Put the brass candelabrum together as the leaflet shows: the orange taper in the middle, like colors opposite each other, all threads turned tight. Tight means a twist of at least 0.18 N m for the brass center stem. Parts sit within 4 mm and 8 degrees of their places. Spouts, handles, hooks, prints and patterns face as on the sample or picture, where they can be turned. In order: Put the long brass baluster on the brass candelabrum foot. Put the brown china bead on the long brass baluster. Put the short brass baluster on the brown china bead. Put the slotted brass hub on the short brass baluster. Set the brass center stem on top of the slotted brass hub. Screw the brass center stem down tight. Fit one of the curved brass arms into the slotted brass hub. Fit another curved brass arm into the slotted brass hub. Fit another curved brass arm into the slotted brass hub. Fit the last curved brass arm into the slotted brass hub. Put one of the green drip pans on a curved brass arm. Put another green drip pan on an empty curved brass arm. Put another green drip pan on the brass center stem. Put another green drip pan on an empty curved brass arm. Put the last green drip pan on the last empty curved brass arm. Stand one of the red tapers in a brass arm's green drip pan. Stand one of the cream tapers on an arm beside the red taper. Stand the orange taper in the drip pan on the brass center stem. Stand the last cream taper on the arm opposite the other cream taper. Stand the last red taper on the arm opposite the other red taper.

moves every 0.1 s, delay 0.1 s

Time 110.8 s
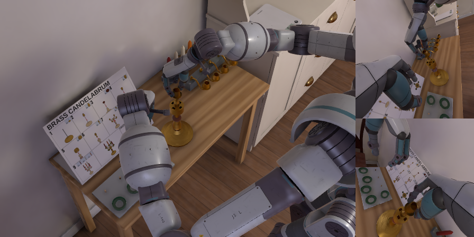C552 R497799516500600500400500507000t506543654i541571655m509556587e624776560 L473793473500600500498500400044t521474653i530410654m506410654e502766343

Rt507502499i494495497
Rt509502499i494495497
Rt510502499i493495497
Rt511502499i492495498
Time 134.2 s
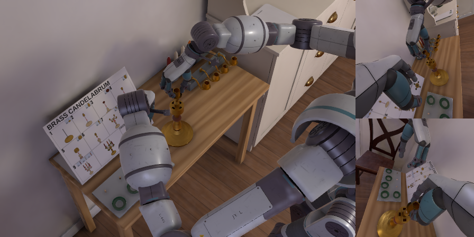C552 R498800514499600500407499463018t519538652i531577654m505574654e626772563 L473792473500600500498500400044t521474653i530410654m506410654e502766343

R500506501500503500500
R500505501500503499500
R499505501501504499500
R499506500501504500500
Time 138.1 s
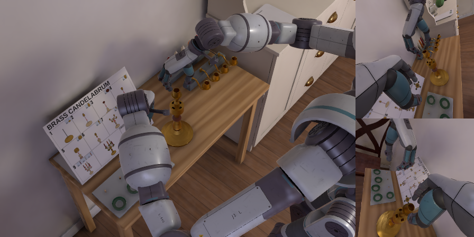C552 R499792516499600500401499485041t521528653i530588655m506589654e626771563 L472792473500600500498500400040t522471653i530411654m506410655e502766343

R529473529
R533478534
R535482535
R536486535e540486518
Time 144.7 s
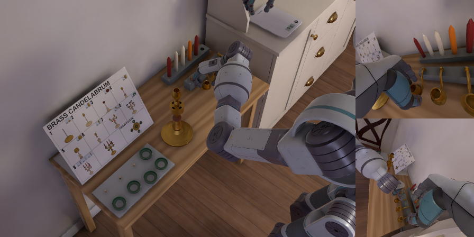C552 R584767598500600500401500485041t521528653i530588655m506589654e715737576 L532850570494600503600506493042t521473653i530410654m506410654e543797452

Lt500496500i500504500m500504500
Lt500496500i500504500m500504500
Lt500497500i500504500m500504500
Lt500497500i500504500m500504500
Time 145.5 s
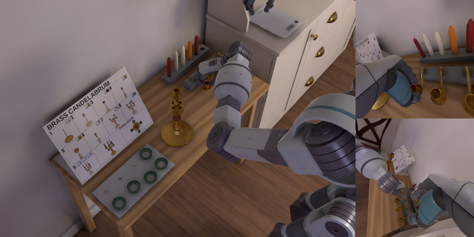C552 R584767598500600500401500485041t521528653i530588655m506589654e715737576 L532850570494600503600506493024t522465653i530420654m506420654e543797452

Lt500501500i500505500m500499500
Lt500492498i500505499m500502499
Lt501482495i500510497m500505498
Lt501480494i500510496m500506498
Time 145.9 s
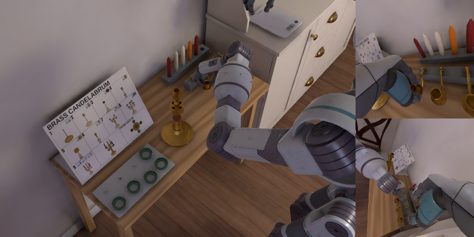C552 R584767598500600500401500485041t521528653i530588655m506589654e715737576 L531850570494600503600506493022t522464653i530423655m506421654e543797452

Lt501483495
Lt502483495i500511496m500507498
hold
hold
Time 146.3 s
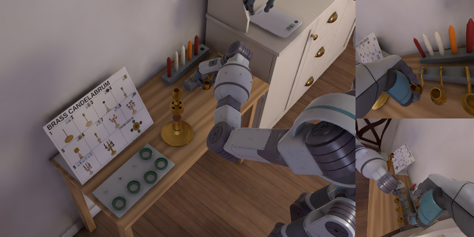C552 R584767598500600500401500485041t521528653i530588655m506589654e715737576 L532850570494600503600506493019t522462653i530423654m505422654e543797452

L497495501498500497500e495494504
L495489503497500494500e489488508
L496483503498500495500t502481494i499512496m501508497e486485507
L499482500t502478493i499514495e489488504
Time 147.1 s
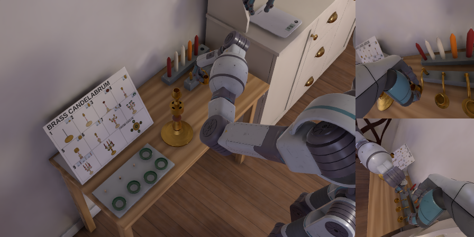C552 R584767598500600500401500485041t521528653i530588655m506589654e714737576 L530839570500600500600500492017t522461653i531424654m505422655e537791455

L467469490499513500500
L460471485499517501500e461484473
L458474481499520501500e458483466
L458477477499521501500e462486461
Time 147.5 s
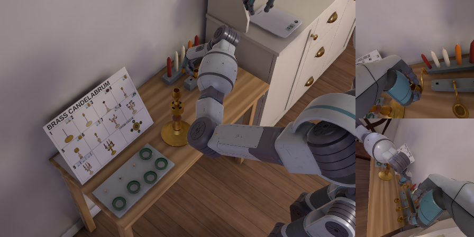C552 R584767598500600500401500485041t521528653i530588655m506589654e715737576 L517826567499600498597501474017t522461652i531425654m505422655e524785447

L459480474499521500500e468492457
L460480471499522501500
L462482467499523501500
L464483464499523501500
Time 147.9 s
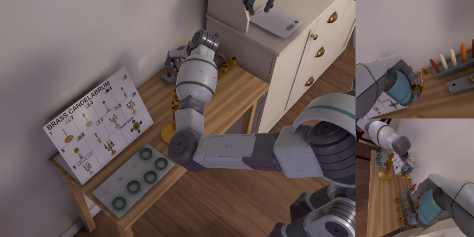C552 R584767598500600500401500485041t521528653i530588655m506589654e715737576 L499817555496600496583501445017t522461652i531424654m505422655e508780429

L467485461499523501500e473482445
R500500500 L470486459499523501500e475480443
L474487456500523501500e479480442
L478488453500523501500e484480440
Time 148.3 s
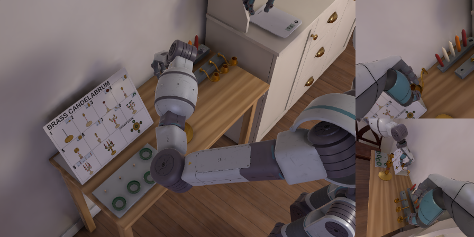C552 R584767598500600500401500485041t521528653i530588655m506589654e715737576 L484810539492600496559501419017t522461652i531424654m505422655e496773406

L482488451500522501500e488479441
L486489450500522501500e491477442
L491491448499521501500
L494491447499520501500
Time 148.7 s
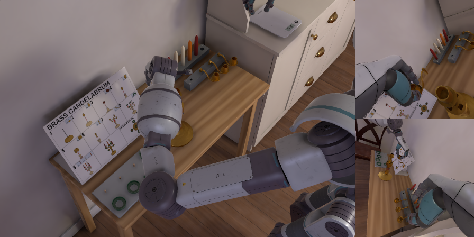C552 R584767598500600500401500485041t521528653i530588655m506589654e715737576 L476805518488599498529502404017t522461652i531424654m505422655e490763380

L499490448500519501500
L503491449500518500500
L507493457500513500500
L509496468500507499500t502477493i498515495m501511496
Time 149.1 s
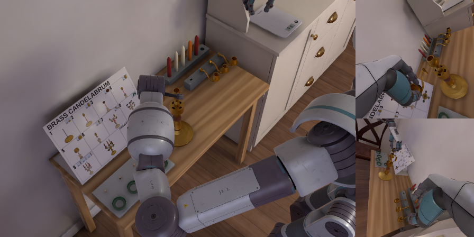C552 R584767598500600500401500485041t521528653i530588655m506589654e715737576 L475801498485599502503502400017t522461652i531424654m505422655e491753356

L509501485499503499500
L506504500
L504505505
hold
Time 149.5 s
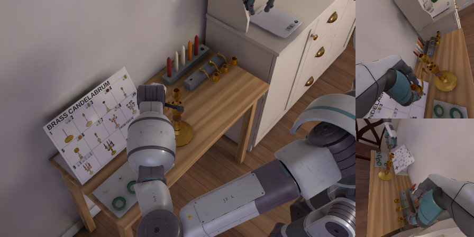C552 R584767598500600500401500485041t521528653i530588655m506589654e715737576 L478800488485599503493502400017t522461653i530424654m505422655e493750348

hold
hold
L501500499
hold
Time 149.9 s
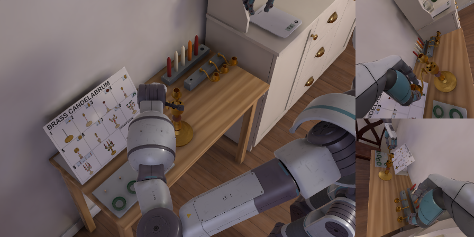C552 R584767598500600500401500485041t521528653i530588655m506589654e714737576 L478800488485599503493502400017t522461653i530424654m505422655e492751349

hold
L500501500
hold
hold
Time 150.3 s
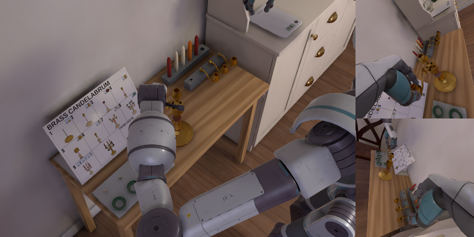C552 R584767598500600500401500485041t521528653i530588655m506589654e714737576 L479800488486599502493501400017t522461653i530424654m505422655e492751348

hold
L504501505501503499500
L508503509501506499500
L508504509500506500500
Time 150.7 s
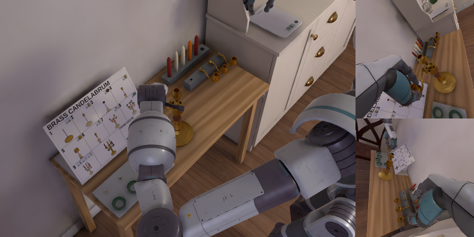C552 R584767598500600500401500485041t521528653i530588655m506589654e714737576 L479801489486599503492502400017t522461653i530424654m505422655e492751349

L506504508500504500500m502511495
L504502505
hold
hold
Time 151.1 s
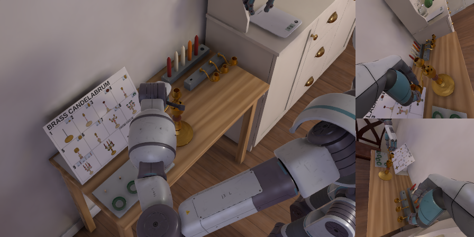C552 R584767598500600500401500485041t521528653i530588655m506589654e714737576 L482802492487599504485502401018t522461653i530425654m506422654e492753352

L500500499
hold
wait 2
L499499500
hold
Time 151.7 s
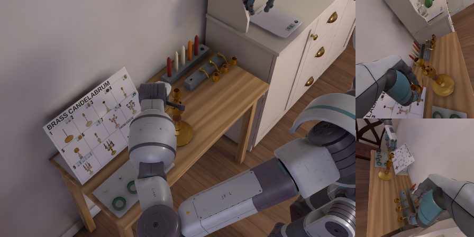C552 R584767598500600500401500485041t521528653i530588655m506589654e714737576 L482802492487599504485502401018t522461653i530425654m506422654e492753352

hold
hold
L501501500501500500500
L501503500
L501504499501500500500
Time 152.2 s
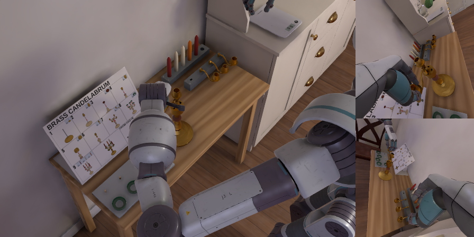C552 R584767598500600500401500485041t521528653i530588655m506589654e714737576 L482803492487599505485503401018t522461653i530425654m506422654e492753352

L500504500501500500500
L501503500501500500500
L502502499501500499500e500497498
L501502499500500498500
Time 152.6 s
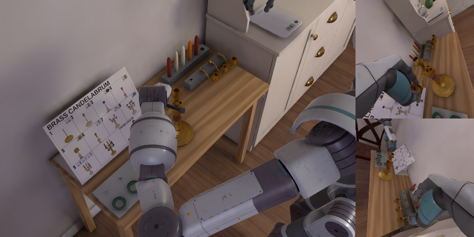C552 R584767598500600500401500485041t521528653i530588655m506589654e714737576 L483804492487599506485504401018t522461653i530425654m506422654e493754351

L499502500500500498500
L499504500499500497500
L498503501499500496500
L496502501499500496500
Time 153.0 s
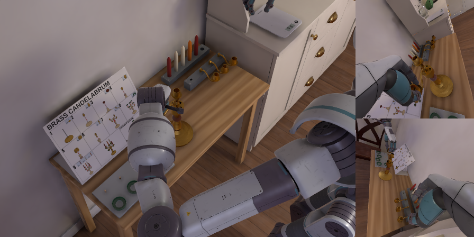C552 R584767598500600500401500485041t521528653i530588655m506589654e714737576 L482806492491599505486504401018t523461653i530425654m506423654e493753351

L496502501499500496500t500476492i499514495
L497502501500500496500
L497503501500500496500
L497503501499500497500
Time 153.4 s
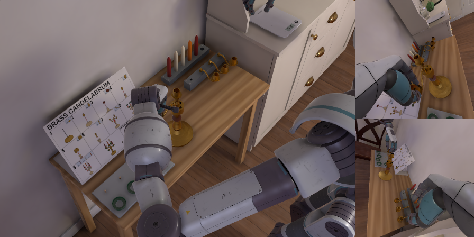C552 R584767598500600500401500485041t521528653i530588655m506589654e714737576 L481807492497600504486504401018t522461653i530425654m506422654e492754353

L497502502499500497500
L498501501
L499501500500500499500
hold
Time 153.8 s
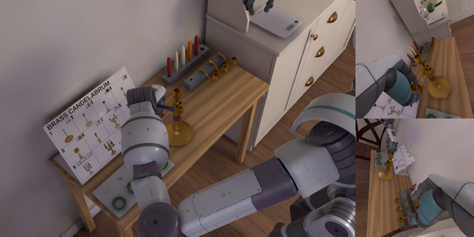C552 R584767598500600500401500485041t521528653i530588655m506589654e714737576 L480808493500600503486503401018t522461653i530425654m506422654e492755354

hold
hold
hold
L499504500
L499508500500499499500
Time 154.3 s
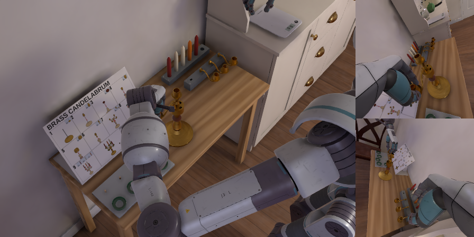C552 R584767598500600500401500485041t521528653i530588655m506589654e714737576 L480808493501600503486504401018t522461653i530425654m506422654e492755354

L500508500
L500506500
hold
L500501500
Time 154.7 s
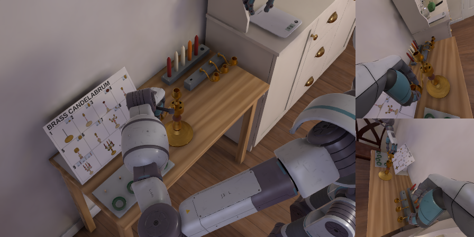C552 R584767598500600500401500485041t521528653i530588655m506589654e714737576 L480811492502600503487503401018t522461653i530425654m506422654e493756354

hold
hold
Lt501488497i499507498m501506498
Lt500499500i500500501m500501500
Lt500501500i500499500m500499500
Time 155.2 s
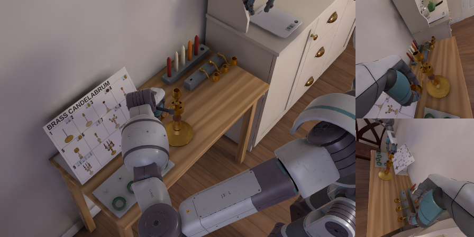C552 R584767598500600500401500485041t521528653i530588655m506589654e714737576 L480811492502600503487504401018t522462653i530424654m506422654e493756354

hold
Lt500500499i500499499m500499499
Li500499500m500499500
Lt500504500i500494500m500495500
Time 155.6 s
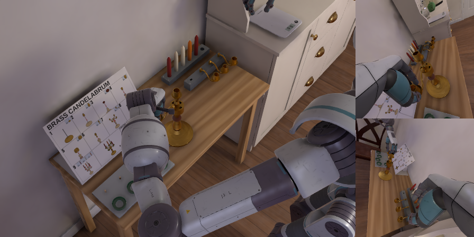C552 R584767598500600500401500485041t521528653i530588655m506589654e714737576 L480811492502600503487504401023t522465653i530423654m506420654e493756354

Lt500507500i500489500m500491500
Lt500507500i500492500m500493500
Lt500504500m500497500
Lt500501500
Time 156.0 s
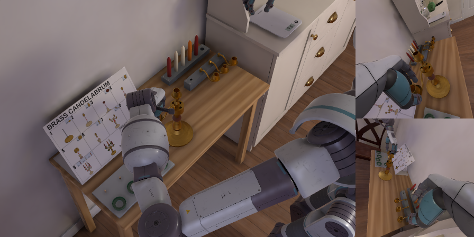C552 R584767598500600500401500485041t521528653i530588655m506589654e714737576 L480811492502600503487504401038t521471653i530414654m506412654e493756354

hold
Lt500499500
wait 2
R495508498500503500500t500499500i500501500m500501500 L500489500
R488517495500506500500 L499477498
R481528492499513500500 L496467491499498500500
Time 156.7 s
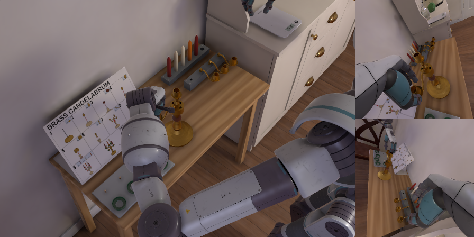C552 R582769598500600500401500488041t521527653i530589655m506589654e714738576 L480808492502600504487504401037t521471653i530414654m506413654e492756354

R476536490499521500500 L493465481498496500500
R474540488500527501500 L489471468498494500500
R473540487501529502500 L485480459498494501500e506474465
R474539487501529502500 L488489464498496501500e506478470
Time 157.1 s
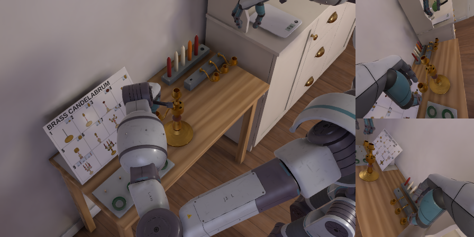C552 R572785594500600498402500521042t521527653i530589655m506589654e710745576 L476795482501600501494501400037t521471653i530414654m506413654e492748347

R474538488501530501500 L492492476499497500500
R475539490501530501500 L495498489
R475538491501530501500 L497499498
R475539491501530501500e462540489
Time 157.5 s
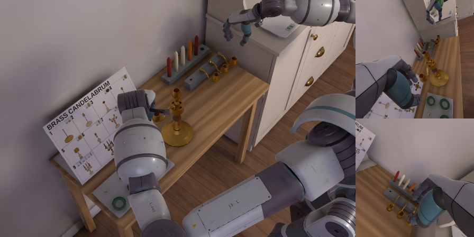C552 R562800589497600499418499557042t521527653i530589655m506589654e700759574 L473792473500600500498500400037t521471653i530414654m506413654e494741337

R476540489502530501500
R476541489502529501500
R476544489502529500500
R478545491502527500500 L500500500
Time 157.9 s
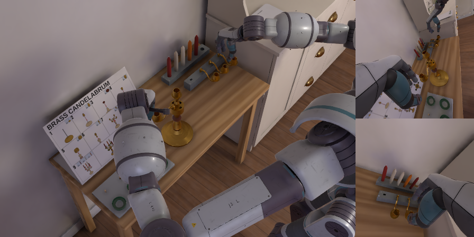C552 R550820585495600501455497589042t521527653i530589655m506589654e683777568 L473792473500600500498500400037t521471653i530414654m506413654e494741337

R481543493502523500500e462531477
R488535496502514500500e476519485
R494524498
R499512499501501500500
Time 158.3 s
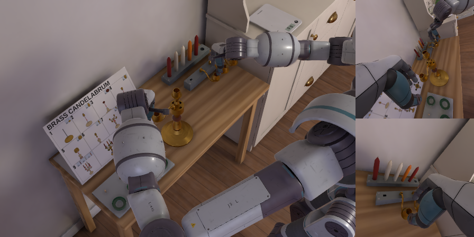C552 R543836582495600503481496598042t521527653i530589655m506590654e667791559 L472792473500600500498500400037t521471653i530414654m506413654e494741337

hold
hold
R500501500
hold
